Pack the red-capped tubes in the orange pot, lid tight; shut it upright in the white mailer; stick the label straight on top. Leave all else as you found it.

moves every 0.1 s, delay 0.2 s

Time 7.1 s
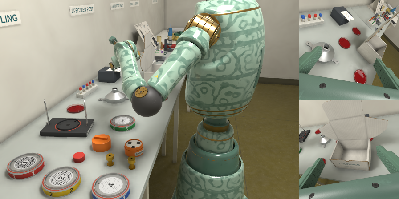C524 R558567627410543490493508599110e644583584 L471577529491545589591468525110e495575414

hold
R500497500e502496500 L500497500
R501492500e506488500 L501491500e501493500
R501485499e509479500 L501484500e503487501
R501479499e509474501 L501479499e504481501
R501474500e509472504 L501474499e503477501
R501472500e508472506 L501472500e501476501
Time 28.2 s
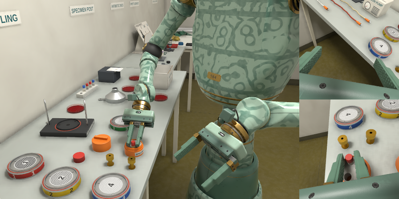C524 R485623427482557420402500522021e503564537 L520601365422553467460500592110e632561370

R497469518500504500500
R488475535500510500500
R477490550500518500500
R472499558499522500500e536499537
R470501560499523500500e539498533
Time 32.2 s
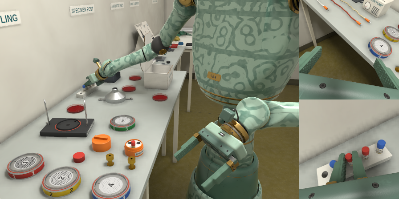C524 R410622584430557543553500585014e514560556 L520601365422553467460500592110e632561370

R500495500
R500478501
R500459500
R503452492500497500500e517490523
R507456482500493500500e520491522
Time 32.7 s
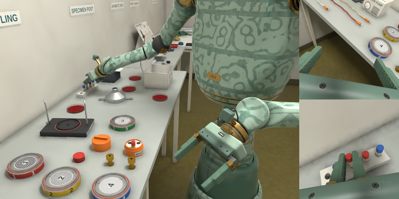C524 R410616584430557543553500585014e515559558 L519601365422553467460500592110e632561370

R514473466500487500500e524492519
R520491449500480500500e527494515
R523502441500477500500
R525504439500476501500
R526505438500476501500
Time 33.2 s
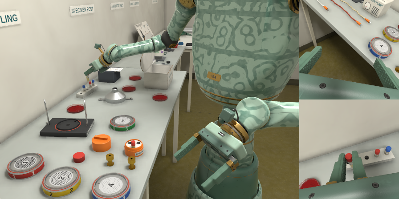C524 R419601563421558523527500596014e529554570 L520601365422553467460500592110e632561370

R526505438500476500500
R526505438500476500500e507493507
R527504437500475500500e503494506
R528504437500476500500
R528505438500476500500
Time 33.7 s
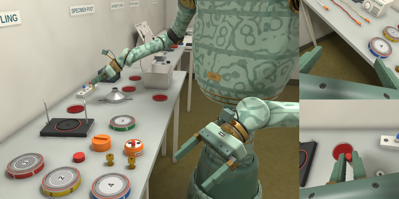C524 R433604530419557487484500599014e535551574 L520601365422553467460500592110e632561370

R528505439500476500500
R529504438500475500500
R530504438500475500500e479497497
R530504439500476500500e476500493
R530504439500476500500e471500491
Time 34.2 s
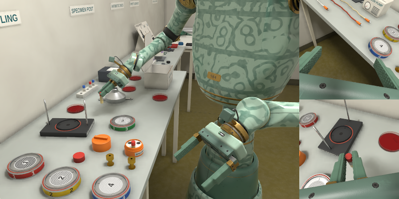C524 R447606500430557457447499585014e529549575 L520601365422553467460500592110e632561370

R530504439500476499500e466500487
R531504440500475499500e464500483
R531503441499475500500e463500478
R531503442499476500500e461500473
R531504442500477500500e460500468
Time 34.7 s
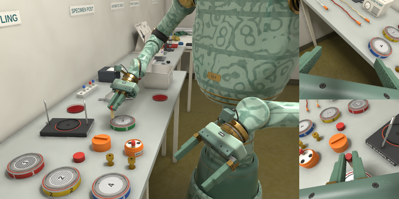C524 R465609464459557429413500550014e511550566 L520601365422553467460500592110e632561370

R527508448501481500500e469506465
R522511456500487500500
R515508472500493499500
R506503490
R501500499500499500500
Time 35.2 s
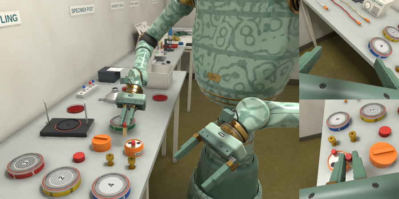C524 R478613439481557420403500523014e498554550 L520601365422553467460500592110e632561370

hold
R500500500
R505503493
R510506486
R508507488
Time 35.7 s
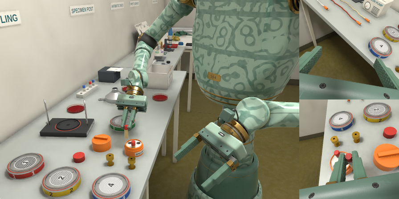C524 R479614438482557420402500522014e498555548 L520601365422553467460500592110e632561370

R503509495
R501515500500500500497
R500522501
R500517500
R501506500
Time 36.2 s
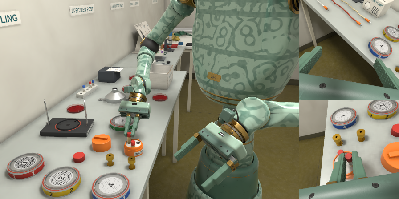C524 R481621435482557420402500522014e501560544 L520601365422553467460500592110e632561370

hold
hold
hold
hold
hold
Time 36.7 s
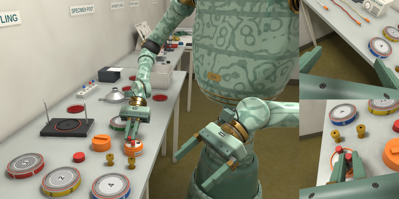C524 R481622435482557420402500522014e502560543 L520601365422553467460500592110e632561370

R500500500500500500507
hold
hold
hold
hold
hold
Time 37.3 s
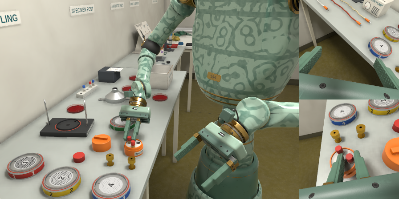C524 R481623435482557420402500522021e502560543 L520601365422553467460500592110e632561370

R500499500
R500498500
R499491504500501500500
R498475512500503500500
R494470525500507500500
R485482542500514500500
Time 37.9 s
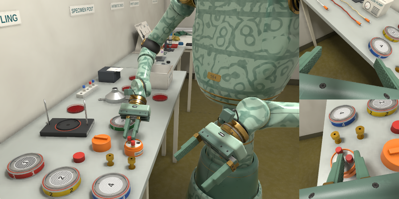C524 R481617437480557420403500524021e502558547 L519601365422553467460500592110e632561370

R477495554500520500500
R473500560500522500500
R472502561500522500500
R473502561500523500500
R474502562500523500500
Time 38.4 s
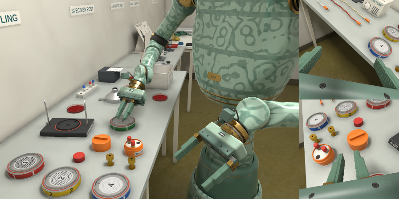C524 R469613465455558432417500555021e516554565 L520601365422553467460500592110e632561370

R474502563500523501500e540500513
R474502563500523501500e539502508
R475502563500524500500
R475501563500524500500
R475501563500524500500
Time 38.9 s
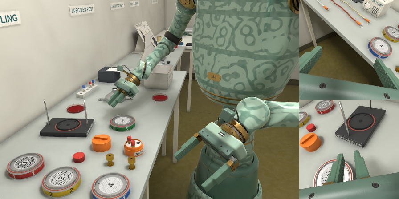C524 R455613498431558456446500584021e535553573 L520601365422553467460500592110e632561370

R476502564500523500503
R476502565500523501500e516507494
R477502564500524500500e512510491
R478502564500524500500
R478501564501523500500
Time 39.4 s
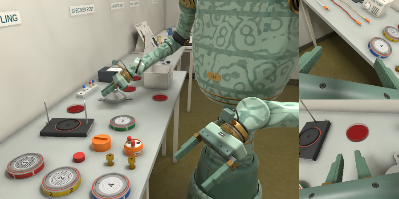C524 R441614531419557488486501599024e543555572 L520601365422553467460500592110e632561370

R478502564500523500500
R479502564500524500500
R480502564500524500500e485510487
R480501563500523500500e480509487
R480501563500523499500e474508487
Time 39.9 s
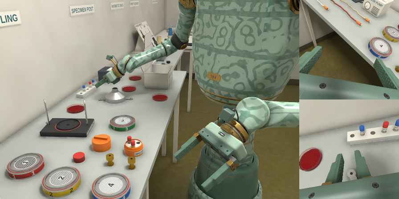C524 R430614562420557519524500597024e540557569 L520601365422553467460500592110e632561370

R484502553500520499500e474505489
R493502529500512500500
hold
R502500501
hold
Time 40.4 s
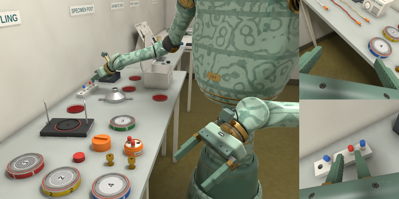C524 R422615586430557543552501585024e529560564 L519601365422553467460500592110e632561370

R497503503
R488509508
R482514511
R481516511
R485515509
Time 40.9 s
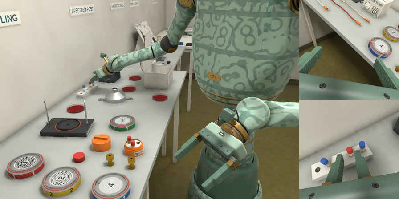C524 R419617588430557543553500585024e526560563 L520601365422553467460500592110e632561370

R492508506
R497503502500500499488
hold
R500500500500500500500
hold
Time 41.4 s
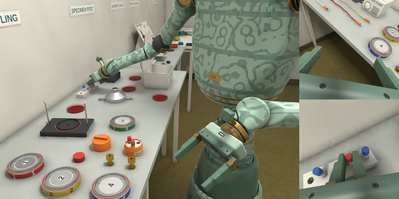C524 R413622592430557543553500585014e515559559 L520601365422553467460500592110e632561370

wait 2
R501499500
R501497500
R500489500
R500473499
R505466489500496500500
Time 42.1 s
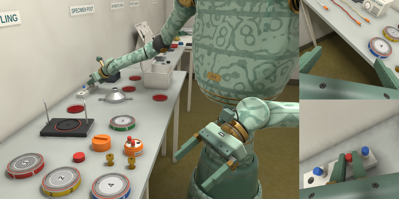C524 R413620592430557543553500585014e516558560 L519601365422553467460500592110e632561370

R514477465500487500500e531495519
R522490446500480500500
R525497439501478501500
R526500438500478501500
R526501438500477500500
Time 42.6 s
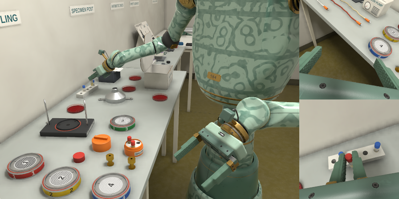C524 R420610575423558528534500594014e528555569 L520601365422553467460500592110e632561370

R527500438500477500500e517493509
R527500437500477500500e514494506
R528500437500477500500
R528500437500477500500
R529501437500477500500
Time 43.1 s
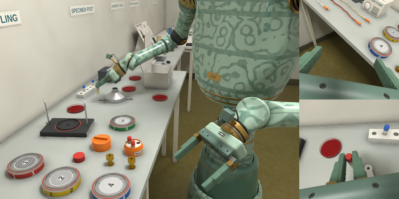C524 R436610538419557491489499599014e540552574 L520601365422553467460500592110e632560370

R529501437500477500500
R529500438499477500500e490498502
R530500438499477500500e486499500
R530500438500477500500e480499498
R530499438500477500500
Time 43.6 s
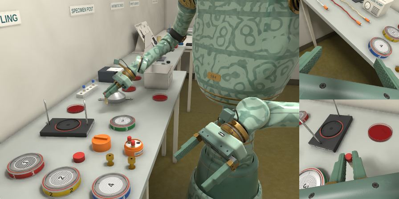C524 R452611505429557459450500587014e536550575 L520601365422553467460500592110e632561370

R531499438500477500500
R531499438500477500500
R531500439500477500500
R532500440500477499500e465506479
R532499441500477499500
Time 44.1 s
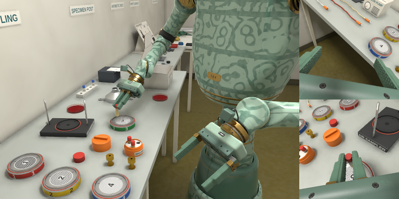C524 R467610475449557436422499562014e524551572 L520601365422553467460500592110e632561370

R532499441500477500500
R530501443500480500500
R526506450500485500500
R520509463500490500500
R511506481
